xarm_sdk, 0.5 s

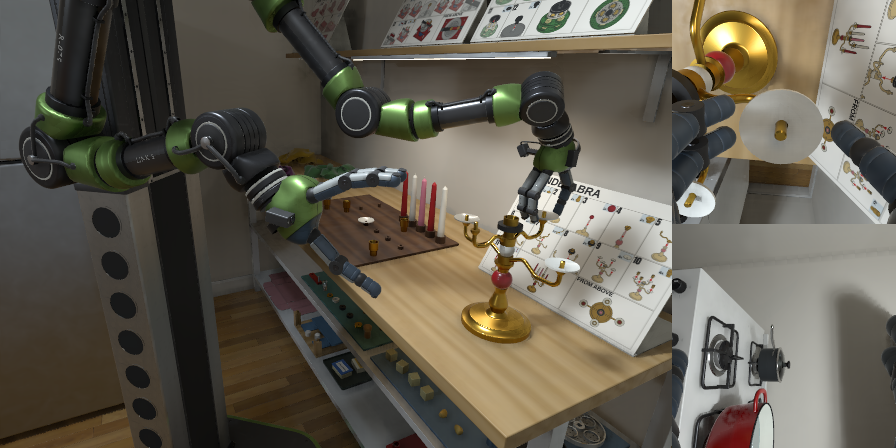R 437 -286 342, 97 -18 -14, 14 -2 99, 126, tips 0 -75 146, 12 74 147, -12 74 147. L 713 152 250, -2 0 -100, 76 65 -1, 63, tips 0 41 145, 12 -40 147, -12 -40 147. Base. Camera 504 -754 535, -23 90 -36, 97 25 0
right.set_servo_cartesian([436.8, -285.9, 342.3, 97.9, 0.2, 79.5])
right.set_gripper_position(850)
right.move_thumb(0.0, -74.9, 145.6)
right.move_index(11.5, 73.7, 146.7)
right.move_middle(-11.5, 73.7, 146.7)
left.set_servo_cartesian([712.6, 151.9, 249.6, -179.2, -0.8, 130.3])
left.set_gripper_position(428)
left.move_thumb(0.0, 40.7, 145.4)
left.move_index(11.5, -40.0, 146.8)
left.move_middle(-11.5, -39.7, 146.6)
base.move(0.0, 0.0, 0.0)

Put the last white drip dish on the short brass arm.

right.set_servo_cartesian([436.7, -285.9, 342.3, 97.9, 0.2, 79.5])
right.move_thumb(0.0, -74.8, 145.6)
right.move_index(11.5, 73.6, 146.8)
right.move_middle(-11.5, 73.6, 146.8)
left.set_servo_cartesian([705.0, 158.6, 285.8, -179.2, -0.9, 131.3])
left.set_gripper_position(432)
left.move_thumb(0.0, 41.0, 145.4)
left.move_index(11.5, -40.4, 146.8)
left.move_middle(-11.5, -40.0, 146.2)
